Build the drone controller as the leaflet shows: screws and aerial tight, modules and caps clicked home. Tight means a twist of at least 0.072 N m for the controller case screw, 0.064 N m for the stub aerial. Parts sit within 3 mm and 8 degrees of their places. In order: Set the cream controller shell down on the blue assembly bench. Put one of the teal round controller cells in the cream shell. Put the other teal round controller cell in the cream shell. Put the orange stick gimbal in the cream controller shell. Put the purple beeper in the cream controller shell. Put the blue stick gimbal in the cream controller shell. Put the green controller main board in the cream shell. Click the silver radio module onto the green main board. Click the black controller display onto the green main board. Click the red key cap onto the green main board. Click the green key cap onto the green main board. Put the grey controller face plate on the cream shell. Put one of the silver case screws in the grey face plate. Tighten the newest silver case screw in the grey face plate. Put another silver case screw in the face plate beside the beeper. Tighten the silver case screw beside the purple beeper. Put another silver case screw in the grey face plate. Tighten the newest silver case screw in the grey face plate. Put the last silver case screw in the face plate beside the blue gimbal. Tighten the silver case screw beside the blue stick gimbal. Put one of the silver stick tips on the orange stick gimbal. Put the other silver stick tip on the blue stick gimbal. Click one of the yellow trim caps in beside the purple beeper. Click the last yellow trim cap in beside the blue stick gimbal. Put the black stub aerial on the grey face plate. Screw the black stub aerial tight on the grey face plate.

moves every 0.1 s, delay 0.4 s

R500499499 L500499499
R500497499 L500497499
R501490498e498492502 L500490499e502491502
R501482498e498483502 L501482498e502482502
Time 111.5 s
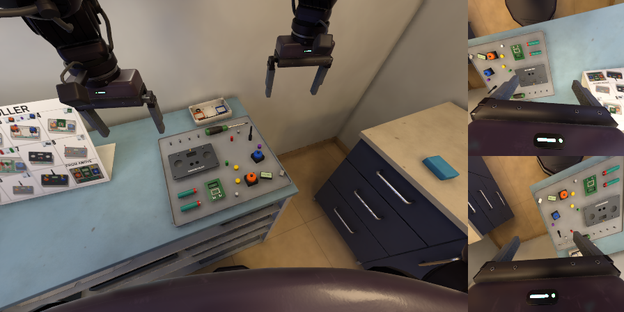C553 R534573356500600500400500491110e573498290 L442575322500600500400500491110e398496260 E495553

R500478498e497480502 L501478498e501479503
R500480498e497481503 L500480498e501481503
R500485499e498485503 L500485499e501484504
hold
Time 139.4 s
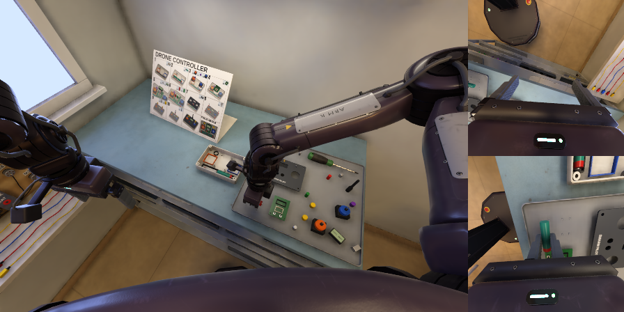C553 R514650315500600500542500591017e576540311 L421607295500600500401500515110e371525243 E495553

B509519488
B516532480
B522542474
B525548471
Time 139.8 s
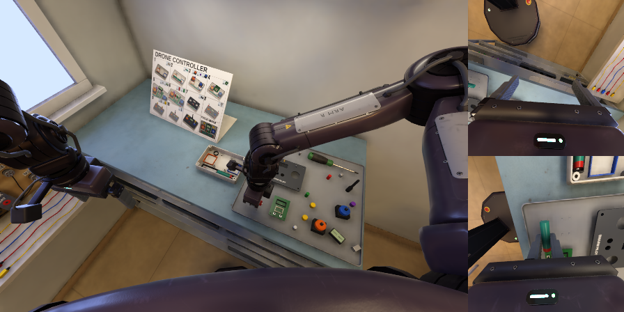C553 R514650315500600500542500591017e576540311 L421607295500600500401500515110e371525243 E495553

R498499500 B525550469
B524547470
B520540474
B515530481
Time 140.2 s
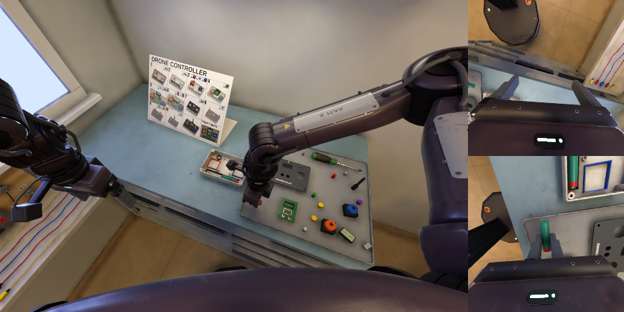C553 R513650315500600500542500591017e577540312 L420607296500600500401500515110e373525241 E495553

B509518488
B504507495
B502508495
B505519489
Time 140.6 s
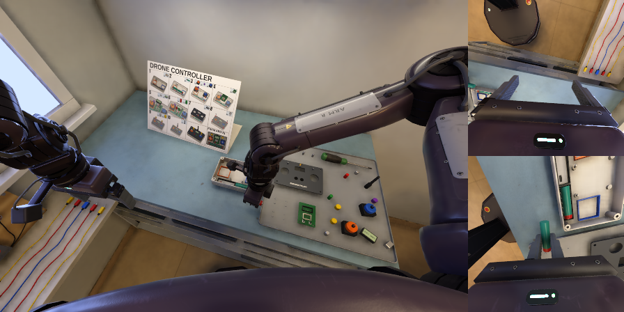C553 R515650314501600500542500591017e579540310 L422607295501600500401501515110e374525241 E495553

B509533481
B512543476
B514550472
B515552470
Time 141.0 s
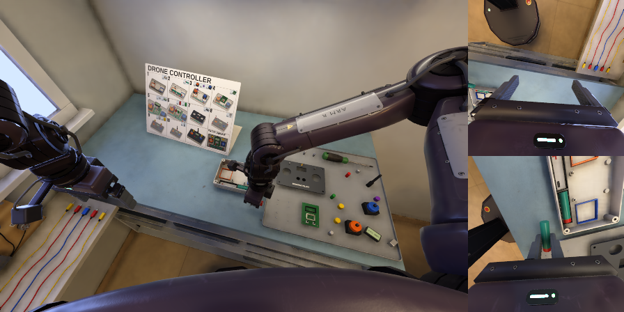C553 R514650314500600500542500591017e576540311 L421606295499600500401500515110e371525243 E495553

B514550471
B513545474
B511537478
B508526484
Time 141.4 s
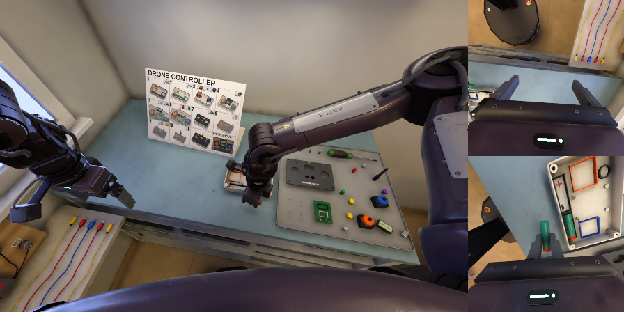C553 R514650315500600500542500591017e578540312 L421607296500600500401500515110e374526241 E495553

B504514491
hold
hold
hold
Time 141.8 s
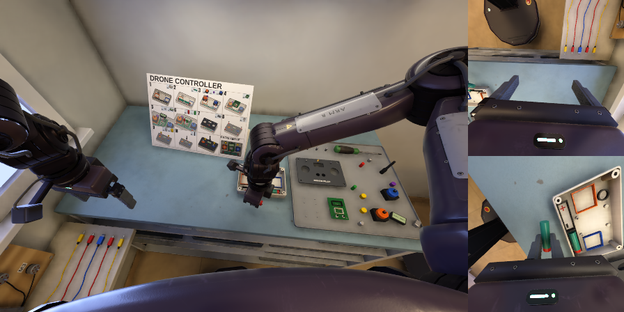C553 R515650315500600500542500591017e579540311 L422607295500600500401500515110e374525242 E495553

hold
hold
hold
hold
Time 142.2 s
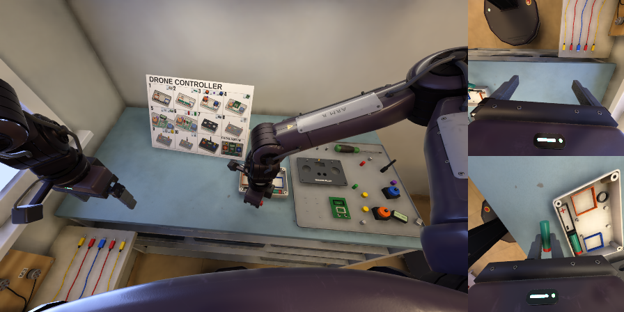C553 R515650314500600500542500591017e577540311 L422607295500600500401500515110e371525244 E495553

hold
hold
E493500
E471499
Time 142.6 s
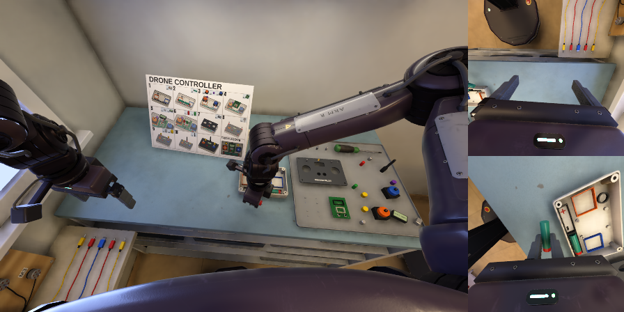C553 R514650315500600500542500591017e577540311 L421607295500600500401500515110e372525243 E495553

E439498
E407497
E388496
E385496
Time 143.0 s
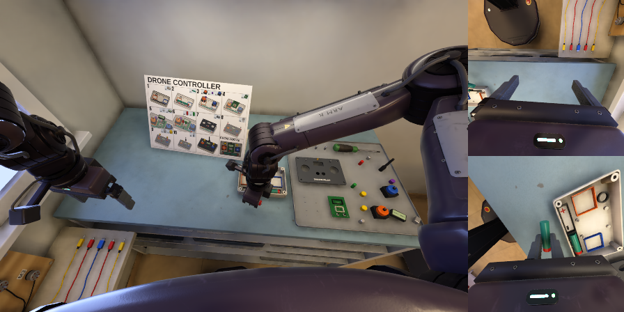C553 R513650315500600500540500592017e575540312 L420607294500600500401500513110e371525241 E494553

E402497
E434498
hold
hold
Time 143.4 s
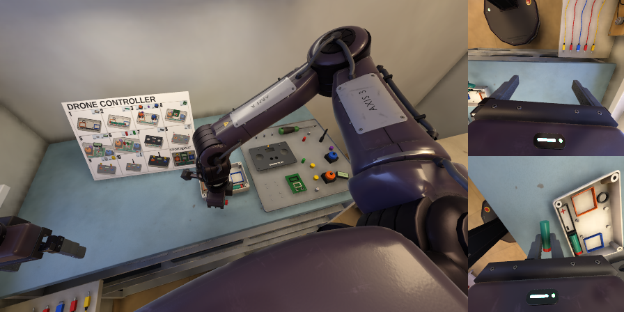C552 R479650314500600500502500600017e538540336 L402607259500600500403500474110e377526191 E471552

hold
hold
hold
hold
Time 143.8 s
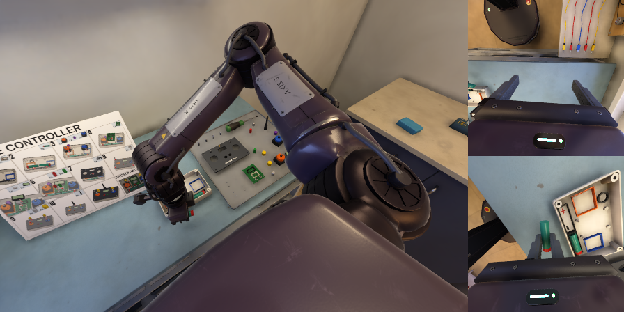C551 R457650306500600500474500596017e506541343 L398607231500600500415500448110e393526159 E455552

R501493500500504500500
R500487501500510500500
R498489503499521499500
R497493504498533499500
R496497506499541499500
R495499507499544498500
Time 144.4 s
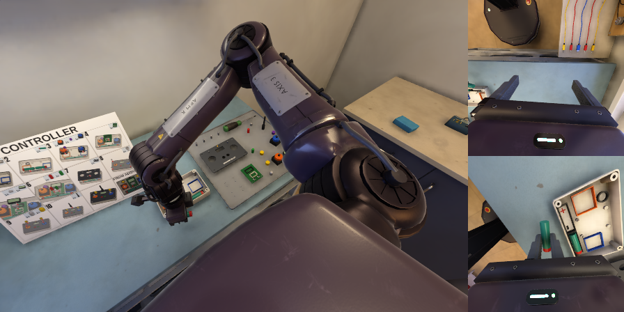C551 R456649306500600500475500597017e506540343 L398607231500600500415500447110e394526158 E454552

R495499506499545497500e501508502
R496499506499546497500e499507500
R495499506500546497500e501508502
R496500506500546497500e499510500
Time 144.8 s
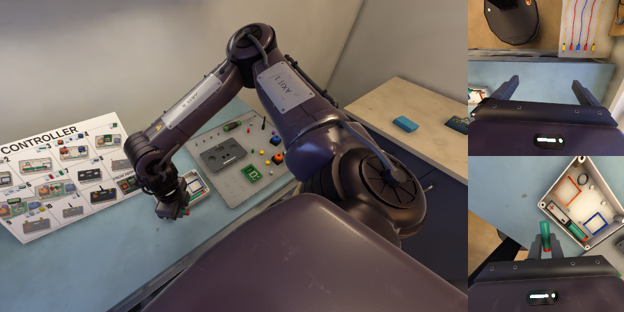C551 R454646308501600498521501598017e508542345 L398607231500600500415500447110e394526158 E454552

R495500506500546496500e499509501
R496500506500546496500e497502499
R495500506501545496500e495500498
R495500506501545495500e495505498
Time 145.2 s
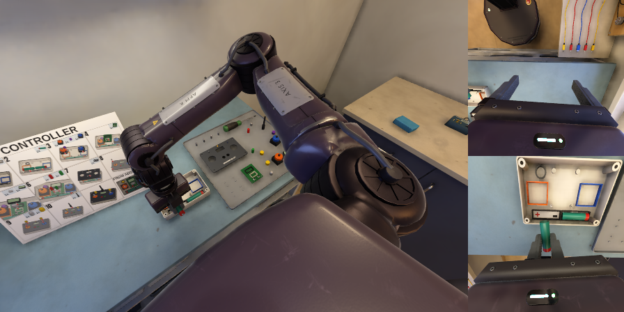C551 R451646310504600495580500560017e508546345 L398607231500600500415500447110e394526158 E454552

R496502506501546495500e494503497
R496504506501545495500e494500498
R496505506501539495500e494505498
R497508504501532496500e495509498
